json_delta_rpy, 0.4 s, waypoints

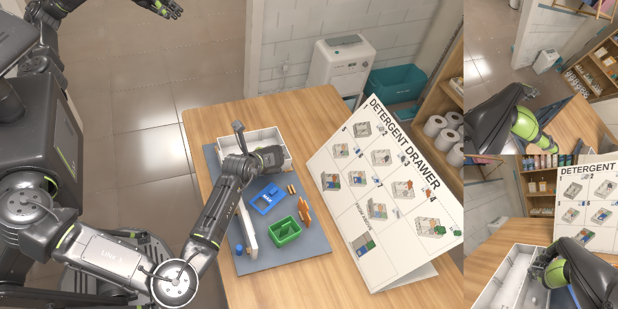R 602 -33 91, 5 66 -75, 100 -6 2, 0, tips 16 38 124, 24 52 125, 6 52 125, -10 43 56, -22 42 51. L 430 431 308, 61 -59 -52, -43 -80 40, 96, tips 15 12 123, 21 -106 124, 4 -106 125, -13 -107 122, -28 -104 102. Base. Camera 348 -645 892, 16 61 -78, 97 -25 0

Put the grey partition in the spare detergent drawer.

{"right": {"position": {"x": -0.3, "y": 0.8, "z": -9.6}, "thumb": {"thumb_x": 2.8, "thumb_y": 15.1, "thumb_z": -5.3}, "index": {"index_x": -2.3, "index_y": -7.5, "index_z": -3.5}, "middle": {"middle_x": 0.1, "middle_y": -7.4, "middle_z": -4.0}, "ring": {"ring_x": -0.2, "ring_y": 0.3, "ring_z": -0.3}, "little": {"little_x": 0.7, "little_y": -0.8, "little_z": 0.5}}, "left": {"position": {"x": 0.0, "y": -0.2, "z": 0.1}, "rotation": {"roll": 0.1, "pitch": -0.1, "yaw": 0.0}}, "base": {"forward": 0.0, "left": -0.1, "turn_left": 0.0}}
